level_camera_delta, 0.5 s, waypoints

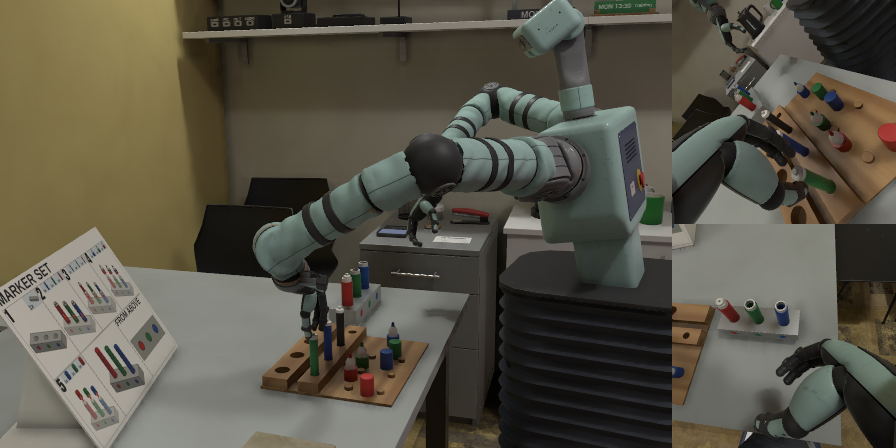R 196 438 1649, 10 64 -76, -64 63 45, 44, tips 13 11 104, 20 68 105, 6 67 105. L -56 495 1235, 0 100 0, -37 0 -93, 27, tips 13 -19 104, 20 -59 106, 6 -59 105. Base. Camera 610, -1 24 97, 100 3 0

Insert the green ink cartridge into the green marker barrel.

R500500500500500500499t500501501i500500500m500499501 L500511500500500500494t500496500i500505500m500504500 B500500500
